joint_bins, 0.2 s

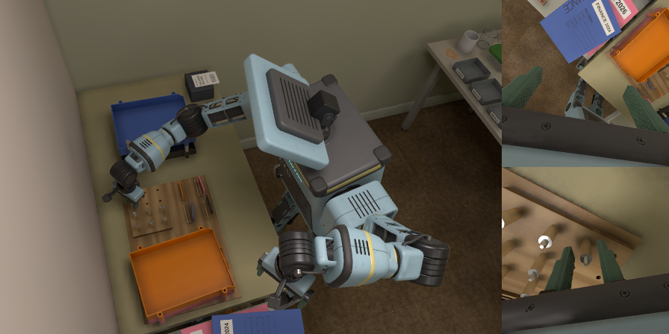R joints 76 26 -65 54 62 -84 -8, 597 -272 61, 0 0 -100, 53 -85 0, 32. L joints 9 136 28 95 139 -100 50, 358 371 569, 1 -1 -100, 45 -89 1, 110. Torso joints 490. Base. Camera 649 627 1611, -29 -47 -83, -91 42 8

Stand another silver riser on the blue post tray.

125 124 128 119 126 135 124 74 128 128 128 128 128 128 128 255 128 128 128 128
